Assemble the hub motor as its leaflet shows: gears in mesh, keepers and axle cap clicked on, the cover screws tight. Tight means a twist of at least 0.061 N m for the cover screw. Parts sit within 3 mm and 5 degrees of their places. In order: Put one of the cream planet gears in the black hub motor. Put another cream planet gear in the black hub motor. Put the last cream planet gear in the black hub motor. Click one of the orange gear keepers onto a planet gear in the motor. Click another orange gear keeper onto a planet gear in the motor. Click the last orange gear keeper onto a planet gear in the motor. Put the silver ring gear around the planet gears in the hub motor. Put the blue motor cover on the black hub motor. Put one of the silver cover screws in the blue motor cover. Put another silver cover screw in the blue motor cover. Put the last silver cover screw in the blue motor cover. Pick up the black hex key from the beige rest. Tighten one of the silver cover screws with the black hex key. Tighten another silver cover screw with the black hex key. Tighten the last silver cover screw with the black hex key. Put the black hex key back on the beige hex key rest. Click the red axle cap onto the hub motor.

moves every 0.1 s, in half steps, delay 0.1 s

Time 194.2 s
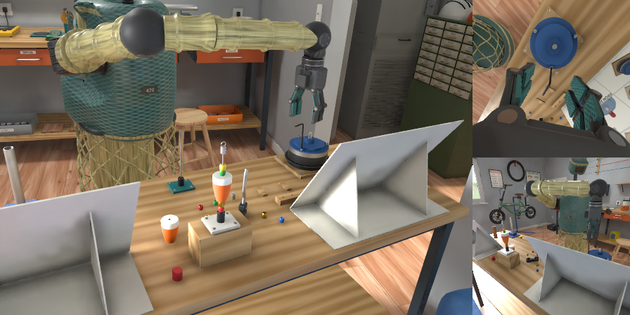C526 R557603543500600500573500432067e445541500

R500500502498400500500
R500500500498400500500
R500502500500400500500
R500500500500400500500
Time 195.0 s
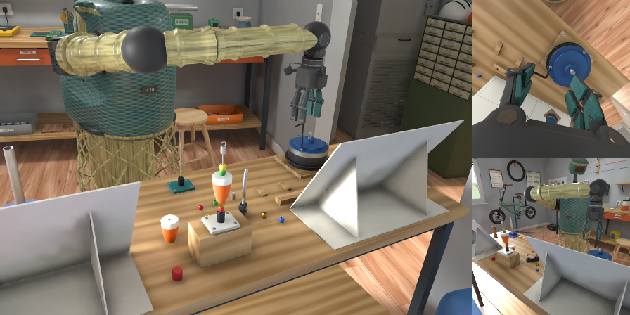C526 R557603544500600500563500578067e446550498

R498518500500412500500
R500522500498452500500
R502518500498486500460
R500510500500498500460
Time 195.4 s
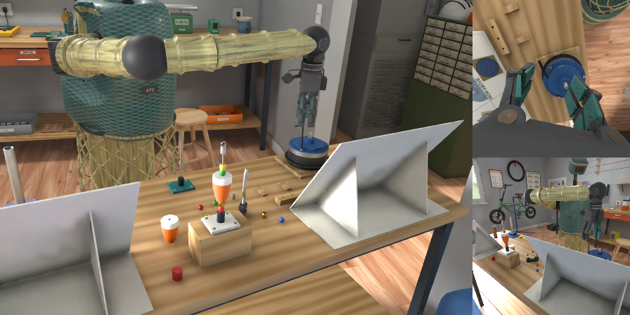C526 R556606544500600500508500600067e446555497

R500502500500502500460
R500500500500502500460
R500500502500500500473
hold
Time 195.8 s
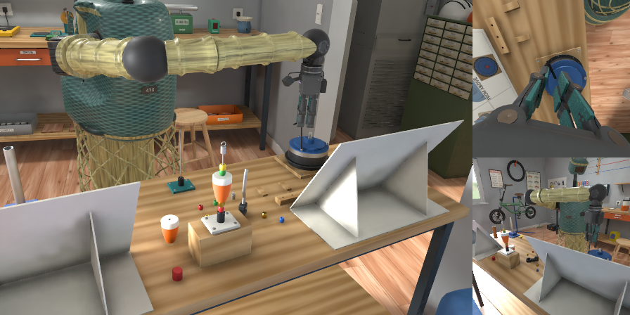C526 R557608544500600500508500600020e446555497

hold
hold
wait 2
R510500499
R520500498500504500500
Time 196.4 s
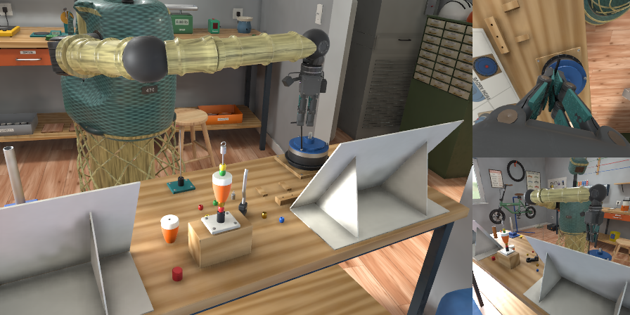C526 R557608544500600500508500600003e446555497

R516500499500524500500
R506500498500548498500
R499500492500572498500
R497502490500592498500
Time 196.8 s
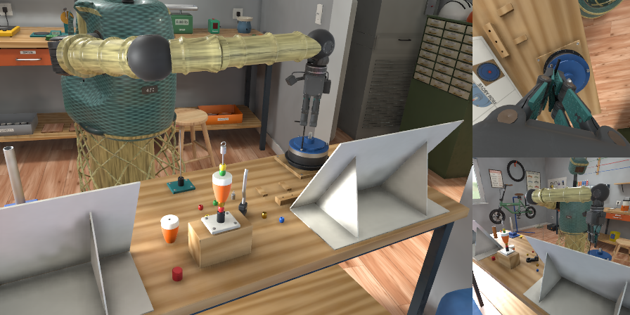C526 R559608543499600500521500598003e448554499

R495502492500600498500e489492493
R494502495500600500500
R492502495502600500500
R492502497502600500500
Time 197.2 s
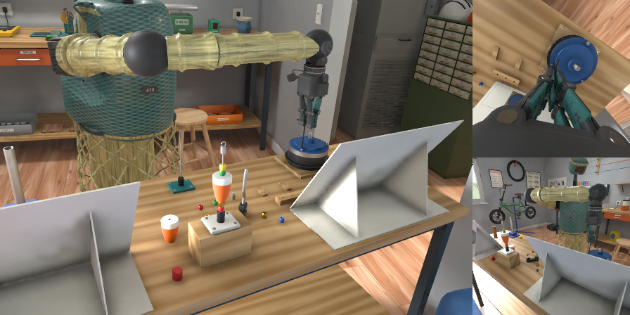C526 R558608542500600500579500562003e447552498

R490502499500602500500
R490504501500602500500
R490504501500600500500
R490504503500600500500
